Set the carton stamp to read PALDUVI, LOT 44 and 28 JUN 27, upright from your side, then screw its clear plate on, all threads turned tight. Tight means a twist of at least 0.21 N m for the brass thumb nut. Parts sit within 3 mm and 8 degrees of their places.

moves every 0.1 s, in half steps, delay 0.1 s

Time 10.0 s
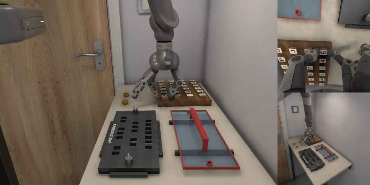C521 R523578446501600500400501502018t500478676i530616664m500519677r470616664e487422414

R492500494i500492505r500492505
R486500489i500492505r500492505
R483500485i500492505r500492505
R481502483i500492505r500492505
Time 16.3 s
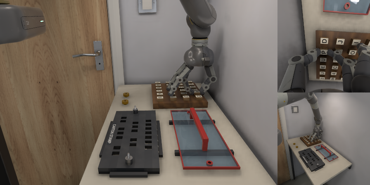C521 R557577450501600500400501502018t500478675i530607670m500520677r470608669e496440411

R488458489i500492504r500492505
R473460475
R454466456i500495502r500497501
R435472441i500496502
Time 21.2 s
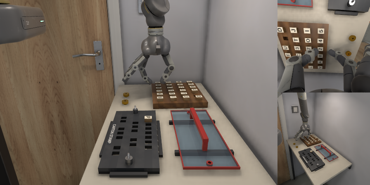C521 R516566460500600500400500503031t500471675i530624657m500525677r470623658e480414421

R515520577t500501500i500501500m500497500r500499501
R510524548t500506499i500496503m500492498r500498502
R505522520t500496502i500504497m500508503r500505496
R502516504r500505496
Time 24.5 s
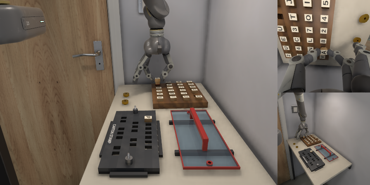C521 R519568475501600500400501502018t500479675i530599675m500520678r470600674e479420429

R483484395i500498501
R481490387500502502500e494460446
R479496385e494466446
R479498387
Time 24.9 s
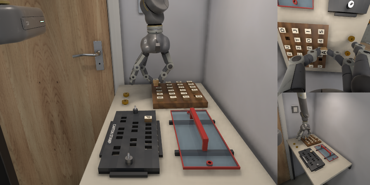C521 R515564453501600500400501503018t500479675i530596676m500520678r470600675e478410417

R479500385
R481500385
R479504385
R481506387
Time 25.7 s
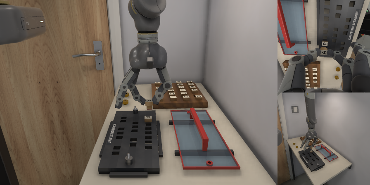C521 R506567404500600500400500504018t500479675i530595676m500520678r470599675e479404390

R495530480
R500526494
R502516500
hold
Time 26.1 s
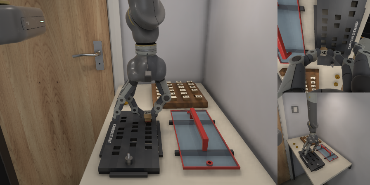C521 R505573398500600500400500504018t500479675i530595676m500520678r470599675e483408388

hold
hold
R500502500
R500506498
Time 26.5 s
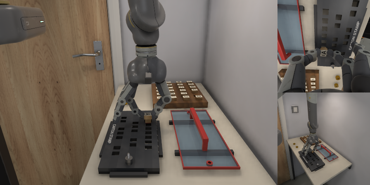C521 R505574398500600500400500504018t500479675i530595676m500520678r470599675e483409388

R500508498
R500508500
R500508500
R500508500
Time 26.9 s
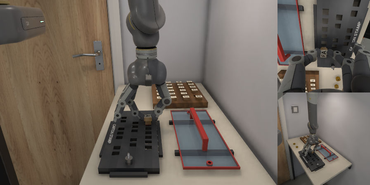C521 R505576397500600500400500504018t500479675i530595676m500520678r470599675e484410389

hold
hold
hold
R500506500
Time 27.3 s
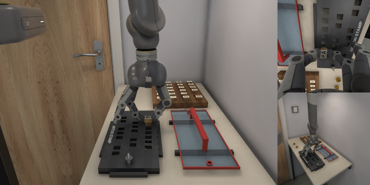C521 R505577398500600500400500504018t500479675i530595676m500520678r470599675e485411389

R500514500t500511496m500482493r500499500
R500514500t500504499m500494498
R500508500t500499500m500501500r500501500
Rt500498500m500502500r500501500
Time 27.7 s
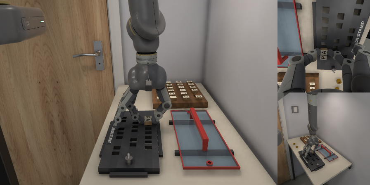C521 R505579398500600500400500504020t500478676i530595676m500521678r470599675e486413390

Rt500497500m500503500
R500490500
R502478502t500496500m500503500
R505468516t500494500i500514492m500505500r500512493
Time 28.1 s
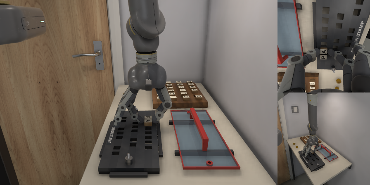C521 R505578398500600500400500504025t500475676i530595676m500524678r470600675e486413390

R512462537i500519489r500518488
R525462567t500496500i500520488r500517488e483478529
R536466590i500517488m500502500r500513489e486486545
R541474610i500512491r500509492
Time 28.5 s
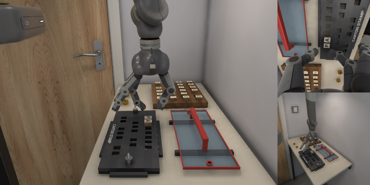C521 R509570409500600500400500504035t500470676i530614665m500528678r470616664e482407392

R543482618t500499500r500507495
R545490620500498500500i500504496r500504497
R545496620t500503500m500496500
R545500620t500504499i500500499m500494498r500499501
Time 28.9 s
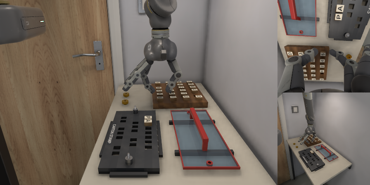C521 R519566435500600500400500503037t500469676i530623658m500529678r470624657e481409405

R545502618t500503500i500501499m500497500r500501500
R541508612t500504499i500500501m500494498r500499501
R535516600t500509497i500497503m500487496r500495505
R527522573t500502500i500500501m500498500r500499500
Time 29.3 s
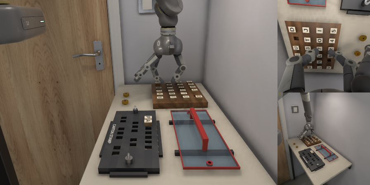C521 R528567460499600499400499503027t500473675i530624657m500523677r470623658e484419417

R518524545t500498501i500501499m500505502r500503497
R509520518502498498500t500496502m500508503r500504496
R504514504
R500508500
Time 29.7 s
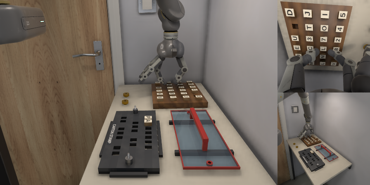C521 R532572469500600500400500502027t500474676i530624657m500524678r470624657e486428424

hold
R500500498
hold
hold
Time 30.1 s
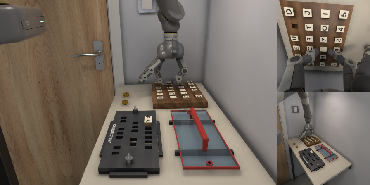C521 R532573469500600500400500502028t500473676i530625657m500525678r470624657e486428424

hold
R500510500
R502518500
R502520500e499512514
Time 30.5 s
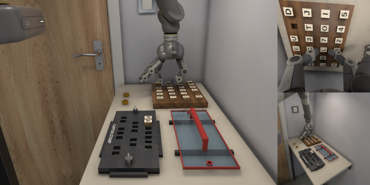C521 R532574469500600500400500502028t500473676i530625657m500525678r470624657e487429424

R500518500500500498500e497508514
R498514500
R500510498t500504500m500496500
Rt500505500m500496500
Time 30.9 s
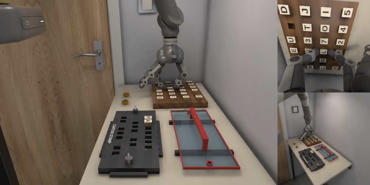C521 R532578469501600500400501502027t500474676i530625657m500524678r470624657e487431426

Rm500496500
Rt500505500m500499500
Rt500503499i500499501m500495499r500500501
Rt500508497i500494505m500487495r500495504
Rt500513494i500493506m500478491r500493506
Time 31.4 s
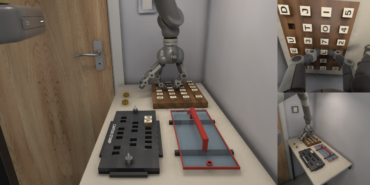C521 R532578469501600500400501502021t500478676i530624657m500522678r470624657e487432426

Rt500514494i500492506m500477490r500493506
Rt500514495i500492506m500477491r500492506
Ri500492506r500492506
R500498500i500492505r500492506
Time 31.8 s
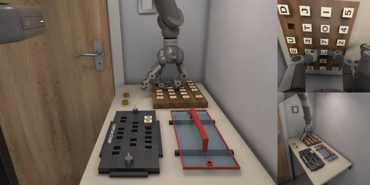C521 R532578469501600500400501502018t500479675i530615665m500520677r470615664e487432426

R500492500i500492505r500492505
R498484500i500492505r500492505
R500474500i500492505r500492505
R500464498i500492505r500492505
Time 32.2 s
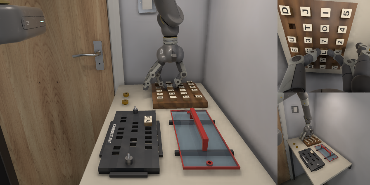C521 R532576469501600500400501502018t500479675i530605671m500520677r470606671e487430426

R495460484i500492504r500493504
R488460465
R479464441
R472472419i500497501
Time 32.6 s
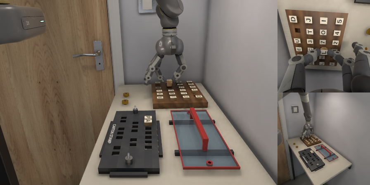C521 R529566462501600500400501502018t500479675i530596676m500520677r470598675e484420420

R467482400500502502500
R463490392
R461496390
R461498390
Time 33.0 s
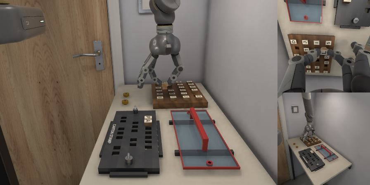C521 R522564441501600501400501503018t500479675i530594676m500520677r470598675e482412410

R461500390
R461500390498502502500
R461502390e488480451
R463508392e492486450
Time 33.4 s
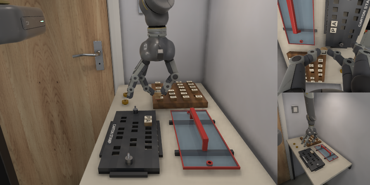C521 R513564417500600500400500504018t500479675i530594676m500520677r470598675e479405397

R465514400e498496448
R468522410e506504454
R477528433e511514470
R486532457e517520487
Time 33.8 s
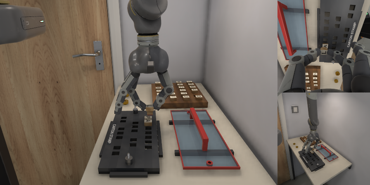C521 R506568396500600500400500504018t500479675i530594676m500520677r470598675e479404386

R493530480e518522501
R498526494e518520509
R500514500e512512509
R500504502e504502506
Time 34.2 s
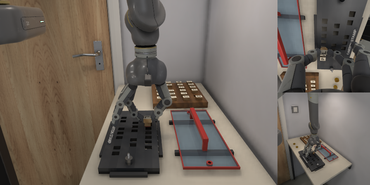C521 R504574392500600500400500504018t500479675i530594676m500520677r470598675e482408384

Re500500504
hold
hold
R502502500
R502506498
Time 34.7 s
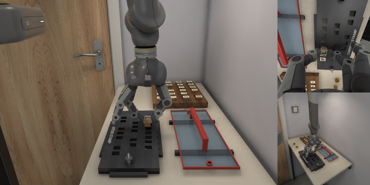C521 R504574392500600500400500504018t500479675i530594676m500520677r470598675e483409385

R500508498
R500510500
R500510500
R500508500
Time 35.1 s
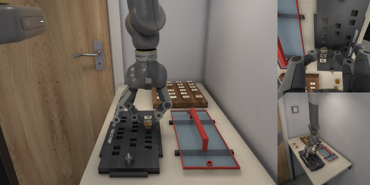C521 R505576392500600500400500504018t500479675i530594676m500520677r470598675e484410385

hold
hold
hold
R500506500
R500512500t500511496m500483493r500499500
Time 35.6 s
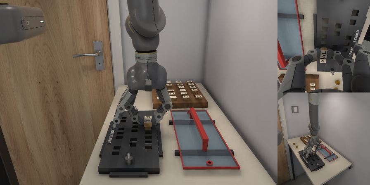C521 R505577392500600500400500504018t500479675i530594676m500520677r470598675e485411385

R500512500t500504499m500494498
R500508500t500499500m500501500r500501500
R498504500t500498500m500502500r500501500
Rt500497500m500502500
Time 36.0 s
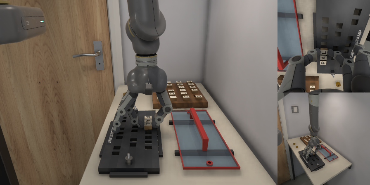C521 R505579392500600500400500504022t500477676i530594676m500522678r470599675e486413386

R500490500
R502478502t500496500m500503500
R512468511t500494500i500514493m500505500r500513492
R527462525t500494500i500520489m500505500r500519488
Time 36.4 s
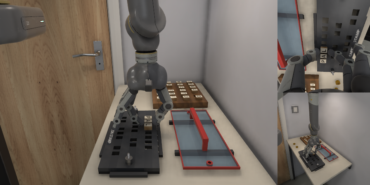C521 R505576392500600500400500504027t500474676i530594676m500524678r470599675e485411386

R548462544i500522486r500520487
R567466561i500516489m500502500r500513490e495494514
R579474574i500512491r500509493e507508524
R584480582e515520531
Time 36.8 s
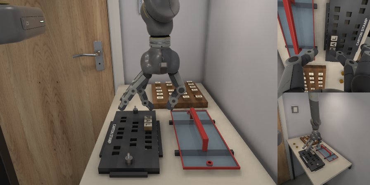C521 R517568403500600500400500504036t500469676i530619662m500528678r470619662e482408386

R586490584i500504497r500504496e523532533
R586498584500498500500t500504500m500496500r500502498e526542535
R586502584t500503499m500495499r500500499e528548539
R586502580t500503500m500498500r500501499e528552541
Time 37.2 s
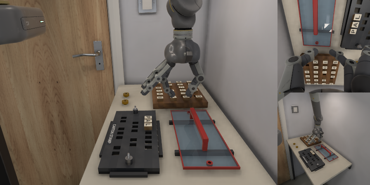C521 R536566422499600499400499503034t500470676i530623658m500527678r470624657e487415394

R581508576t500504499i500501499m500494498r500499501e526556539
R571516567502498498500t500509498i500497502m500486496r500497503e524558537
R554522551t500501500i500502498m500497500r500500501e521554529
R535524532t500506498i500499500m500492498r500496504
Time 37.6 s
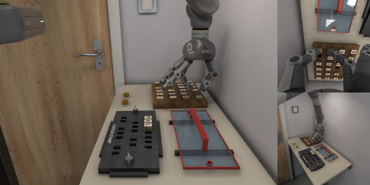C521 R553569438499600500400499502019t500476674i530620661m500518675r470622659e493428403

R515520515t500496502i500503497m500508503r500502498
R504514502i500503497r500502498
R500508498t500496502i500503497
Rm500504501r500505496
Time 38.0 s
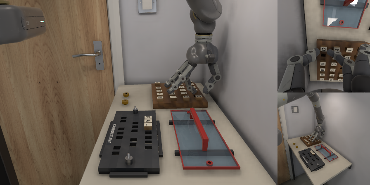C521 R556573441499600500400499502025t500474676i530617664m500523678r470621660e495435405

Rt500499500i500504496
Rr500503497
R500500500i500506495
R500508500500500498500
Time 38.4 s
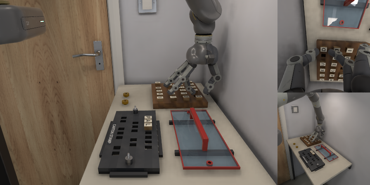C521 R556573441500600500400500502029t500473676i530615665m500525678r470625657e495435405

R498518502
R498520502i500505496
R502518500i500505496
R502514500i500505496
